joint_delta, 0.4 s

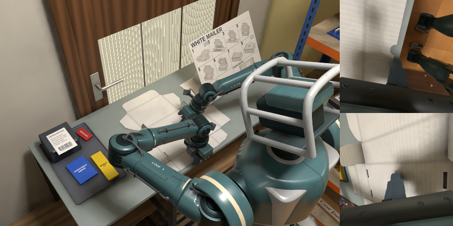R joints 95 34 -113 99 -84 36 -122, 493 -31 17, 20 52 -83, 11 -85 -51, 0. L joints 93 19 -104 118 86 -76 8, 322 19 12, 1 -1 -100, -100 1 -1, 0. Torso joints 391. Base. Camera -204 578 1059, 54 -44 -72, -62 -78 1

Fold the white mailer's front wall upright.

R481484488479495497498501 L526489482561393489597500 T499 B500500500
